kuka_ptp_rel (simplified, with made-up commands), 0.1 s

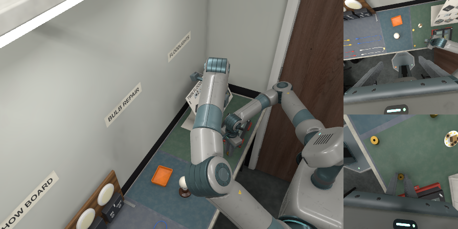R joints 74 62 -88 126 77 -85 5, 467 -312 14, 0 0 -100, 87 -50 0, 21. L joints 140 12 -92 80 -43 105 -106, 461 -7 548, 0 0 -100, 0 -100 0, 128. Torso joints 657. Base. Camera 208 673 1329, 38 -60 -71, -87 -49 -6

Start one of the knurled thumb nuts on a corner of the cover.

R: PTP_REL {A1 1.59, A2 0.28, A3 1.01, A4 0.61, A5 2.05, A6 -1.50, A7 0.10}
R: GRIP(13.1)
